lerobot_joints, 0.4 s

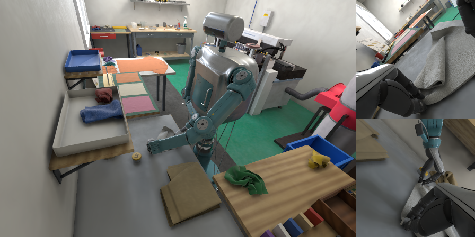R joints 14 -1 -79 84 -36 -81 84, 291 81 18, 16 0 -99, 99 -1 16, 0, tips 15 35 125, 21 50 125, 7 49 126. L joints 53 18 -79 43 120 -49 -93, 478 85 18, 1 -16 -99, -5 99 -16, 0, tips 15 -36 126, 22 -50 126, 2 -49 125. Torso joints 427. Base. Camera 667 834 860, -35 -73 -59, -92 38 7
{"right_j1.pos": 13.7, "right_j2.pos": -1.4, "right_j3.pos": -79.5, "right_j4.pos": 84.5, "right_j5.pos": -35.6, "right_j6.pos": -80.6, "right_j7.pos": 84.4, "right_grip.pos": 0, "right_thumb_x.pos": 14.7, "right_thumb_y.pos": 34.7, "right_thumb_z.pos": 125.5, "right_index_x.pos": 20.8, "right_index_y.pos": 49.5, "right_index_z.pos": 125.4, "right_middle_x.pos": 7.1, "right_middle_y.pos": 49.4, "right_middle_z.pos": 125.9, "left_j1.pos": 52.6, "left_j2.pos": 18.4, "left_j3.pos": -79.4, "left_j4.pos": 43.5, "left_j5.pos": 119.9, "left_j6.pos": -48.6, "left_j7.pos": -93.0, "left_grip.pos": 0, "left_thumb_x.pos": 15.2, "left_thumb_y.pos": -36.2, "left_thumb_z.pos": 125.6, "left_index_x.pos": 21.6, "left_index_y.pos": -49.9, "left_index_z.pos": 125.6, "left_middle_x.pos": 1.9, "left_middle_y.pos": -48.8, "left_middle_z.pos": 124.7, "t1.pos": 426.6, "forward.pos": 0.0, "left.pos": 0.0, "turn_left.pos": 0.0}

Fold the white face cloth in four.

{"right_j1.pos": 14.5, "right_j2.pos": 1.5, "right_j3.pos": -79.3, "right_j4.pos": 90.6, "right_j5.pos": -33.2, "right_j6.pos": -81.3, "right_j7.pos": 79.3, "right_grip.pos": 0, "right_thumb_x.pos": 19.3, "right_thumb_y.pos": 72.1, "right_thumb_z.pos": 107.7, "right_index_x.pos": 18.8, "right_index_y.pos": 26.9, "right_index_z.pos": 113.7, "right_middle_x.pos": 4.8, "right_middle_y.pos": 37.3, "right_middle_z.pos": 119.1, "left_j1.pos": 54.2, "left_j2.pos": 22.2, "left_j3.pos": -82.1, "left_j4.pos": 51.6, "left_j5.pos": 118.1, "left_j6.pos": -44.8, "left_j7.pos": -85.5, "left_grip.pos": 0, "left_thumb_x.pos": 19.0, "left_thumb_y.pos": -73.5, "left_thumb_z.pos": 107.8, "left_index_x.pos": 18.1, "left_index_y.pos": -26.5, "left_index_z.pos": 113.4, "left_middle_x.pos": 4.6, "left_middle_y.pos": -39.1, "left_middle_z.pos": 119.0, "t1.pos": 426.5, "forward.pos": 0.1, "left.pos": 0.0, "turn_left.pos": 0.0}
